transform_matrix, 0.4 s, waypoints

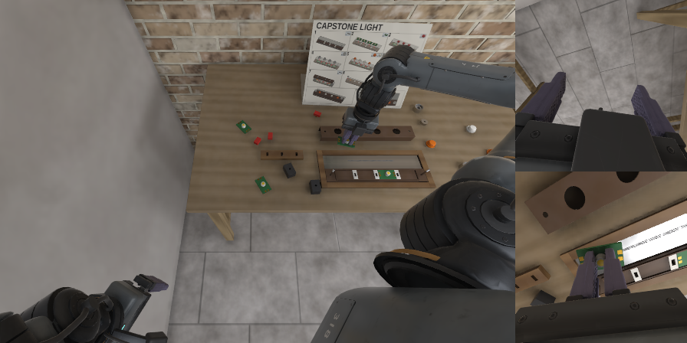R 230 -602 925, 1 3 -100, -92 -40 -2, 14. L 340 120 1077, 0 0 -100, 20 -98 0, 94. Base. Head -52 63. Camera 199 -50 1568, 28 -36 -89, -79 -62 0
right matrix: 0.401 -0.916 0.006 0.230 -0.916 -0.401 0.028 -0.602 -0.023 -0.017 -1.000 0.925; gripper: 0.014
left matrix: 0.981 0.196 -0.003 0.340 0.196 -0.981 -0.003 0.120 -0.003 0.002 -1.000 1.077; gripper: 0.094
base: 0.000 0.000 0.000
head: -0.906 1.100

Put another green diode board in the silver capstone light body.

right matrix: 0.534 -0.846 -0.005 0.070 -0.844 -0.533 0.057 -0.643 -0.050 -0.026 -0.998 0.925; gripper: 0.000
left matrix: 0.981 0.196 -0.003 0.340 0.196 -0.981 -0.002 0.121 -0.003 0.001 -1.000 1.077
head: -0.904 1.100
